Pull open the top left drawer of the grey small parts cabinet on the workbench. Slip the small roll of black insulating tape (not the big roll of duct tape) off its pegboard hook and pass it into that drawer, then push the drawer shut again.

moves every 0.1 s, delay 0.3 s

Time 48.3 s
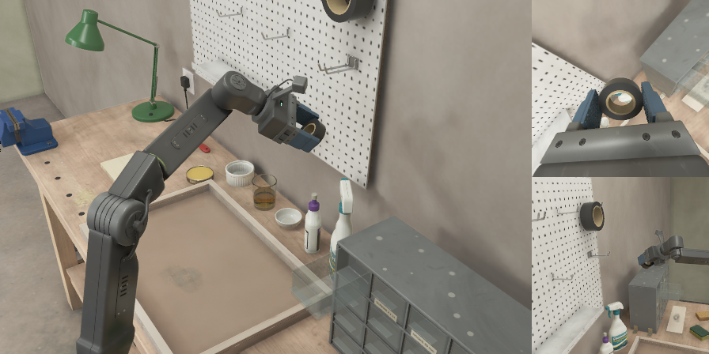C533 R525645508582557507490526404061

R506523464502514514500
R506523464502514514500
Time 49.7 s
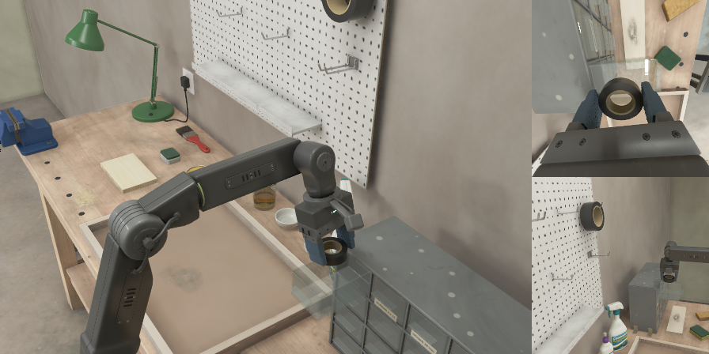C533 R531684461517597483419504442061

hold
hold
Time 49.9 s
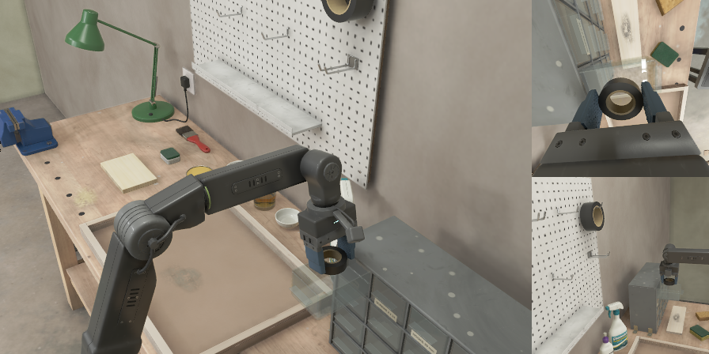C533 R531687460512598483416501445061

R500507500
R500516500
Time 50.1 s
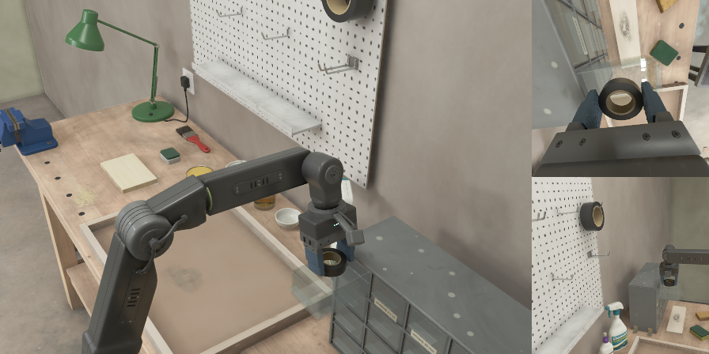C533 R531688460511598483416500446061

R500526500
R500533500
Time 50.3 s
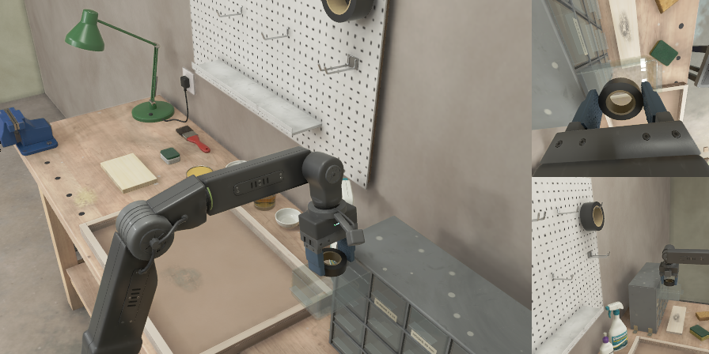C533 R531688460511598483416500446061

R500531500
R500523500
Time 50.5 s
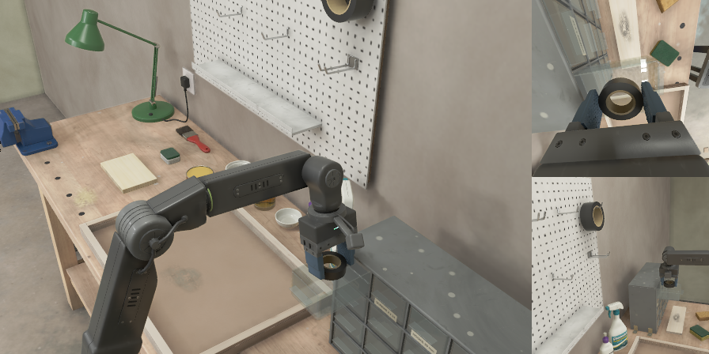C533 R531691460511598483416500446061

R500515500
R500510500
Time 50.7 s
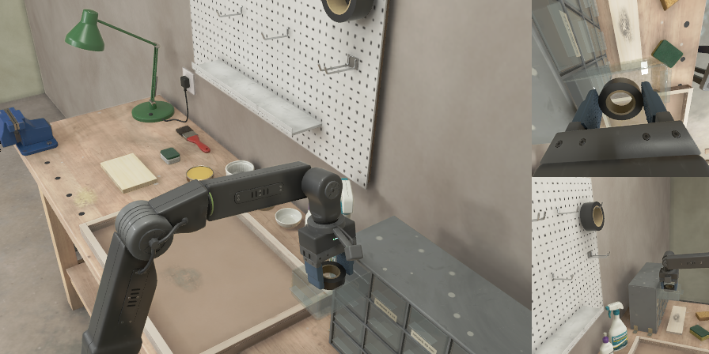C533 R531698460511598482416500446061

R500505500
hold
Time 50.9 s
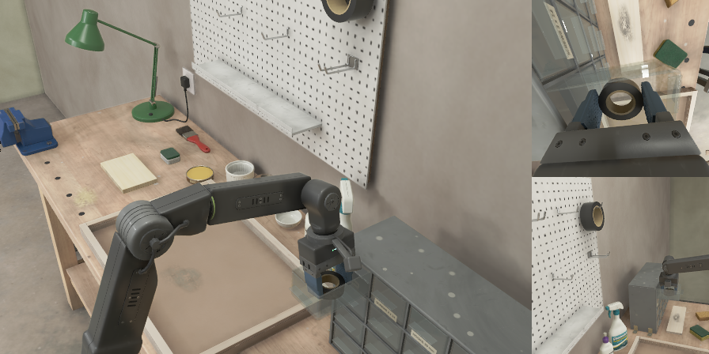C533 R531704460511598483416500446061

R499501500500500500500
hold
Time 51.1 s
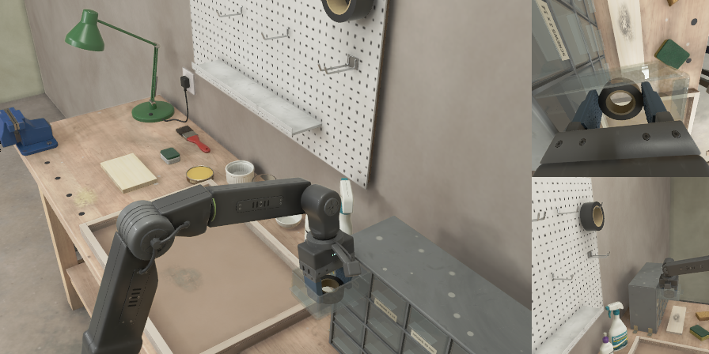C533 R531706460511598483416500446061

hold
R500501500500500500510
R500501500500500500508
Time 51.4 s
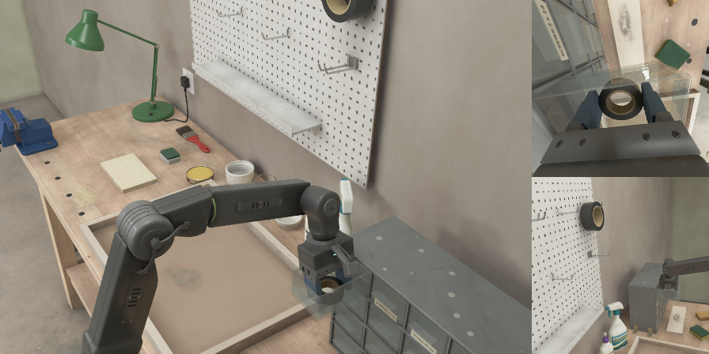C533 R531706460511598482416500446061

hold
hold
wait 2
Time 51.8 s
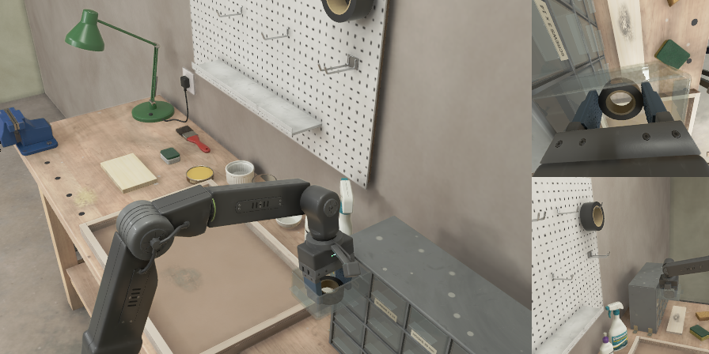C533 R531706460511598482416500446061

R500498500
R500492500
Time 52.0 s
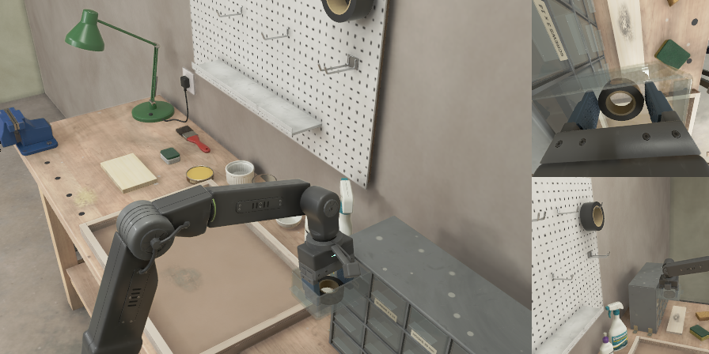C533 R531706460511598482416500446069

R500482500
R500467500
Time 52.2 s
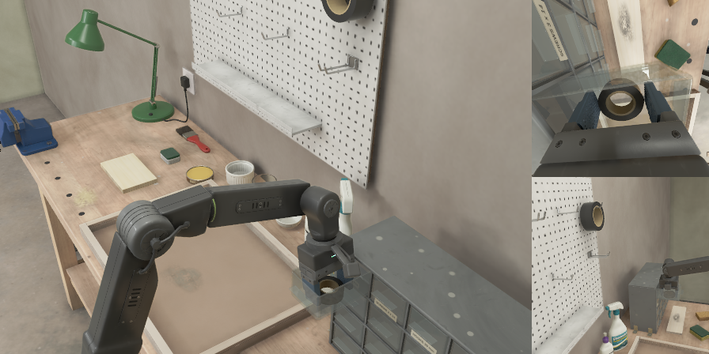C533 R531706460511598482416500446069

R498458499
R491463495502500501500
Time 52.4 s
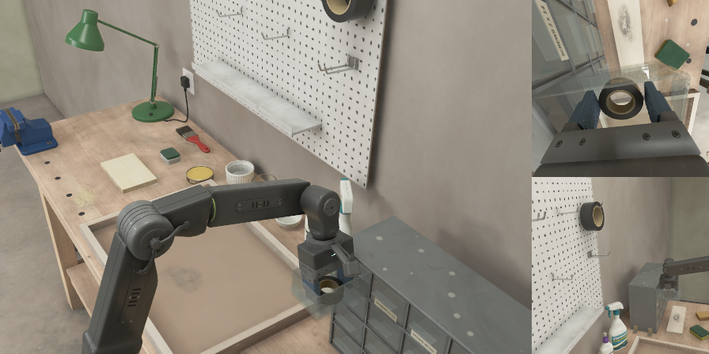C533 R531705460511598482416500446069

R482476489504500502500
R469490481506500504500
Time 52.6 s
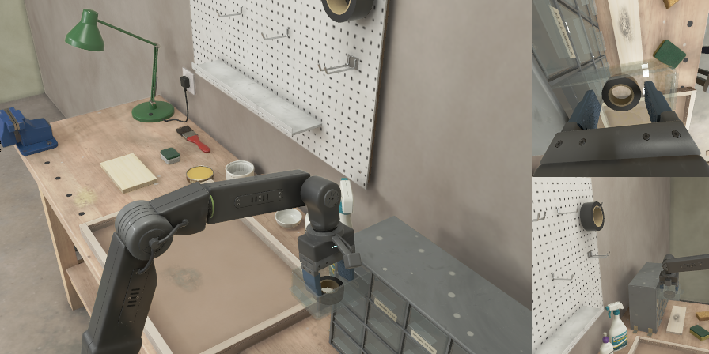C533 R531698460511598482416500446069

R458501475507500505500
R454506472508500506500
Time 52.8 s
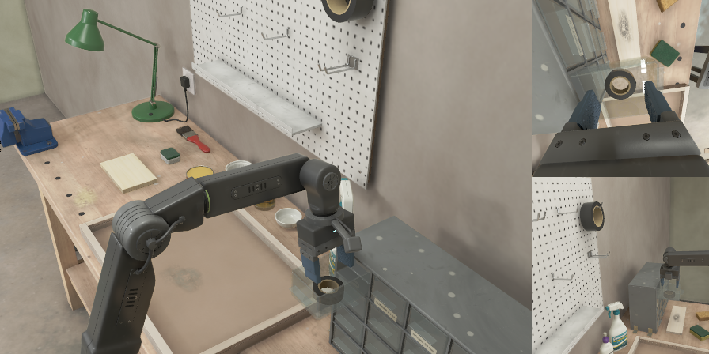C533 R529690460511598483416500446069

R456509473508500506500
R466519479506500504500
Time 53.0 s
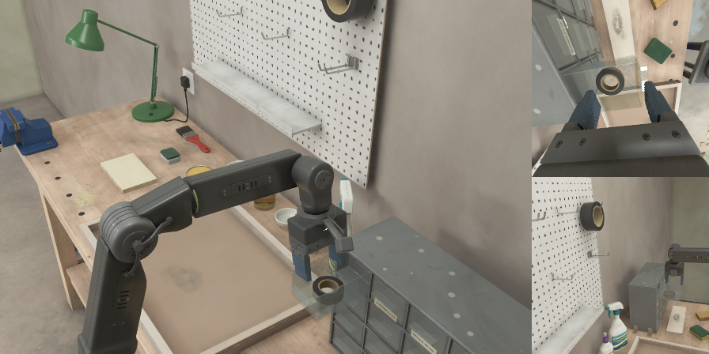C533 R523687456508599488416500446069

R479528487503500503500
R492530496501500502500
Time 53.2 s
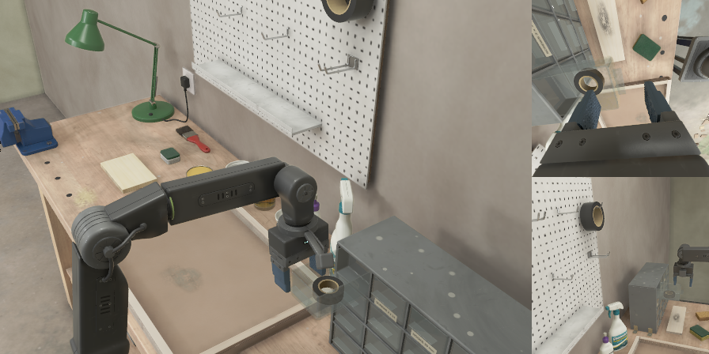C533 R513689450504600494416500446069

R503525503
R512514508
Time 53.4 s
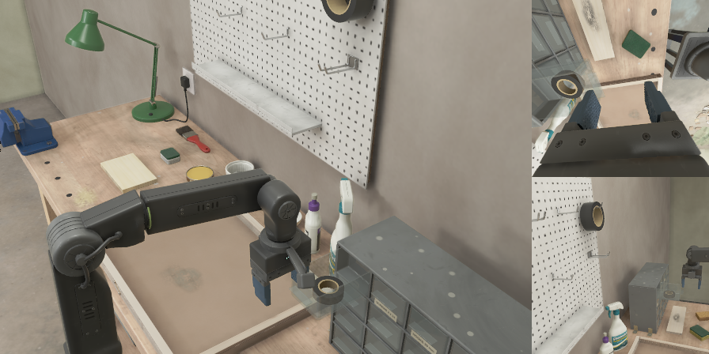C533 R505692445502600499416501446069

R519504512
R529500519
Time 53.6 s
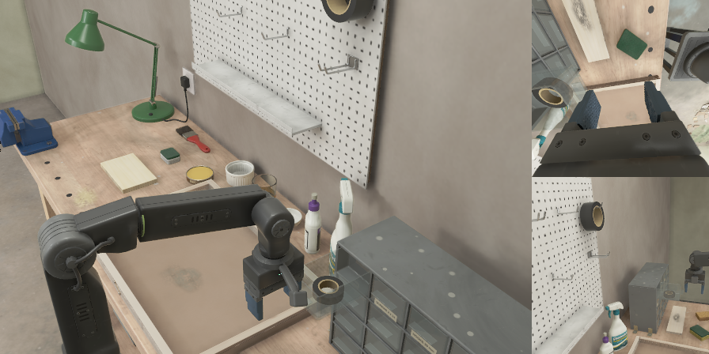C533 R503699444500600500416500446069

R536500524
R540500526
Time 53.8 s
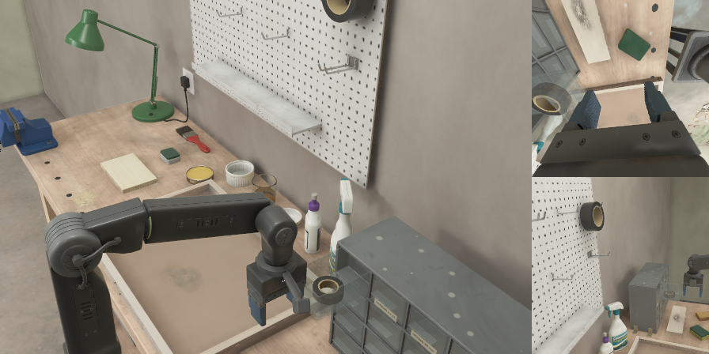C533 R505702445500600500416500446069

R539500525
R530500520
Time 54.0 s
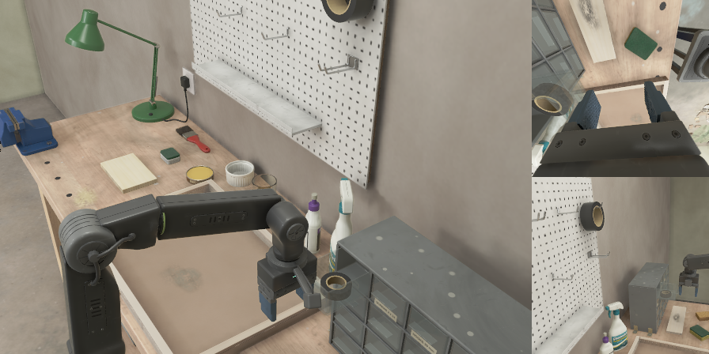C533 R511702449500600500416500446069

R520500514
R512500508
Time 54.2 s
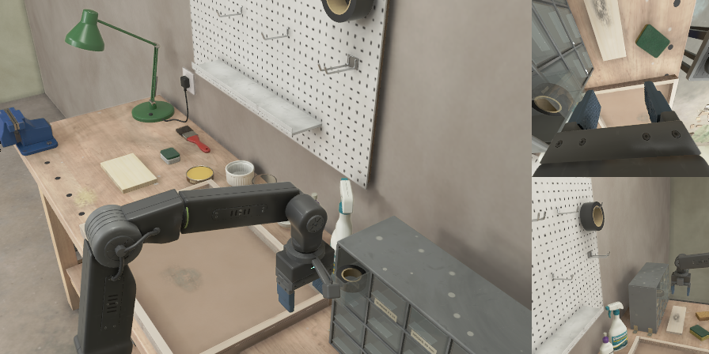C533 R520702455500600500416499446069

R507500505
hold
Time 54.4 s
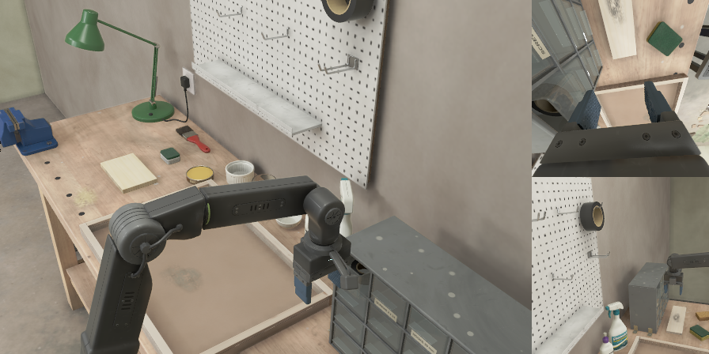C533 R527702459499600500416499446069

R501500501
hold
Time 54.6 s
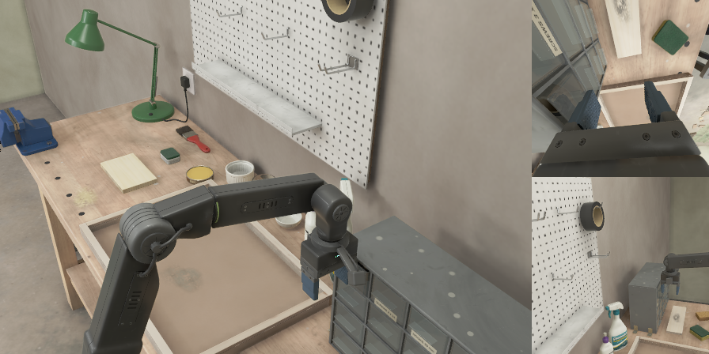C533 R529702461500600500416500446069

hold
R497497498500500500504
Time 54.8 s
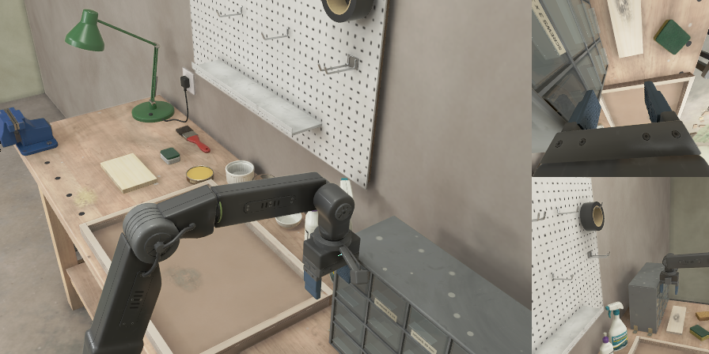C533 R530702462500600500416500446069

R492493495500500500513
R484486489
R478481485500500500522
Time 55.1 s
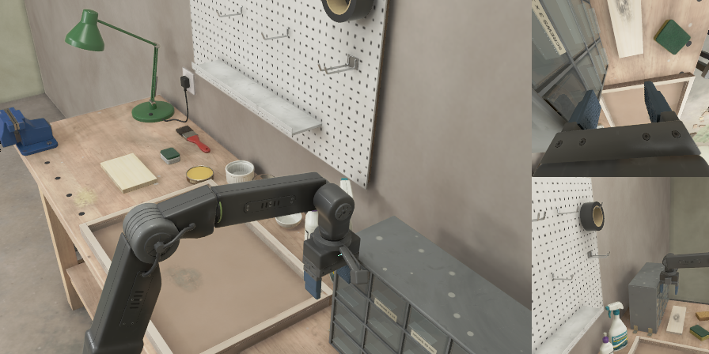C533 R530702462500600500416500446068

R475478483
R476479484500500500507
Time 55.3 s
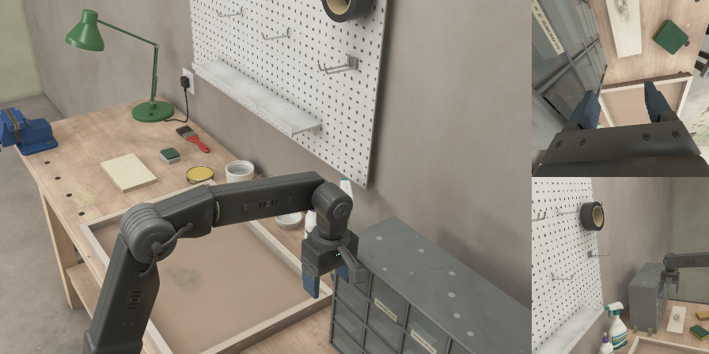C533 R529701461500600500416500446069

R482485488
R488491492
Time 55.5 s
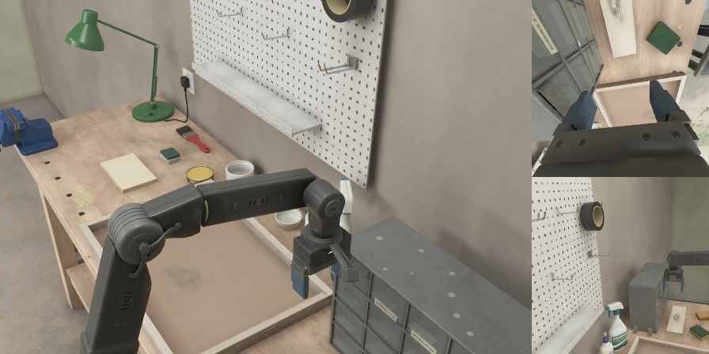C533 R524697458500600500416500446087

R494496496
hold
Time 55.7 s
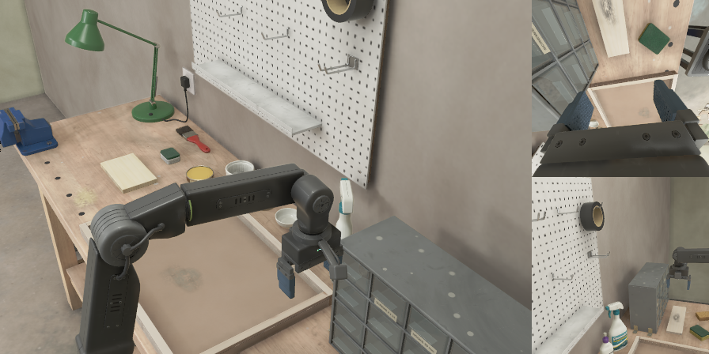C533 R519692454500600500416500446094

hold
hold
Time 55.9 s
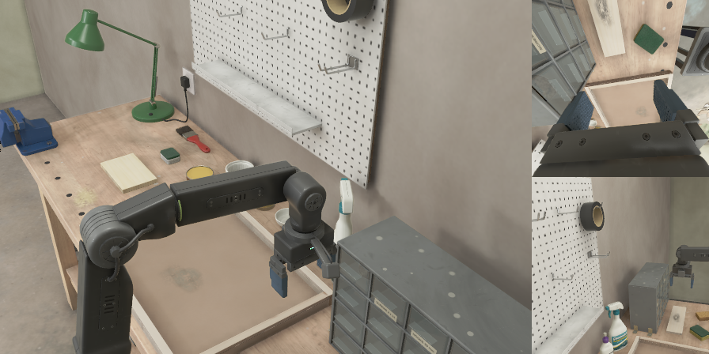C533 R516690452500600500416500446094

hold
hold
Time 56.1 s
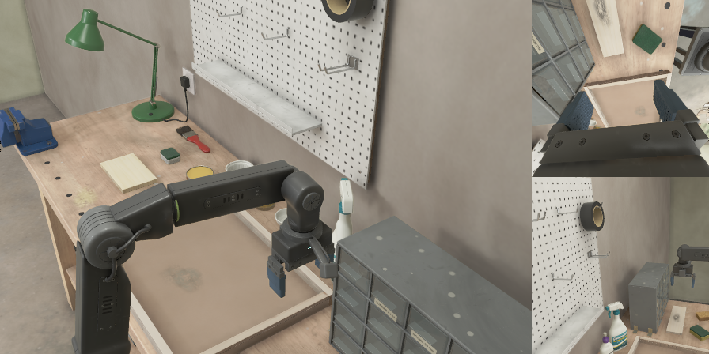C533 R516690452500600500416500446094

hold
hold
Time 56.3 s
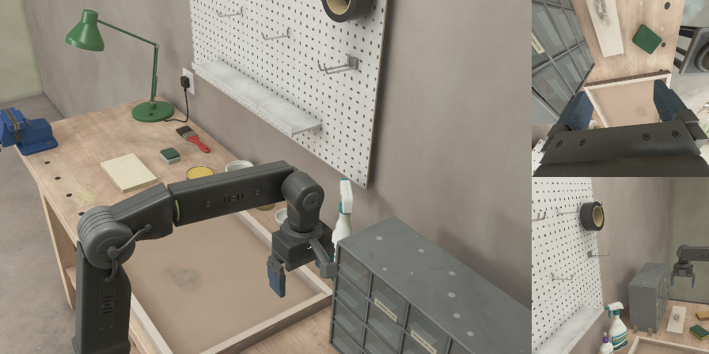C533 R516690452500600500416500446094

hold
hold
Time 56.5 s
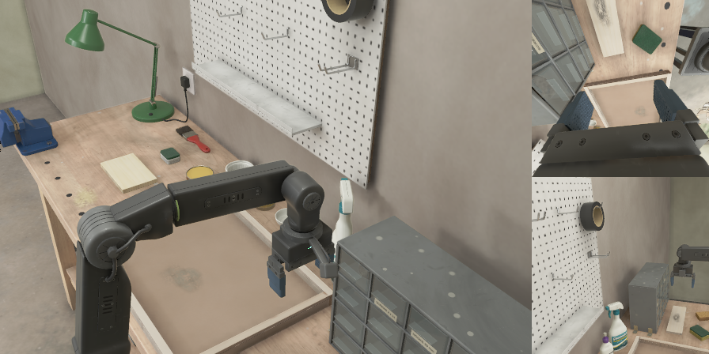C533 R516690452500600500416500446094

hold
hold
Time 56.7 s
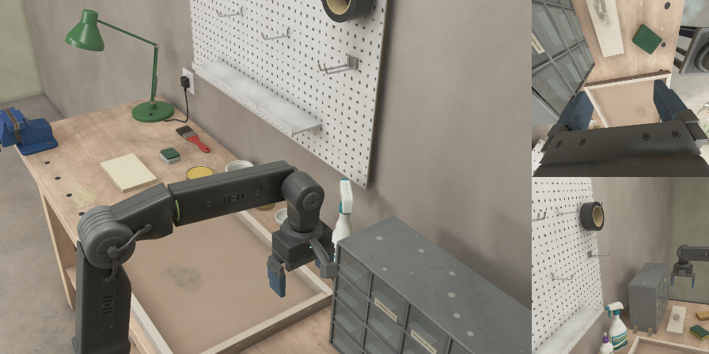C533 R516690452500600500416500446094

done
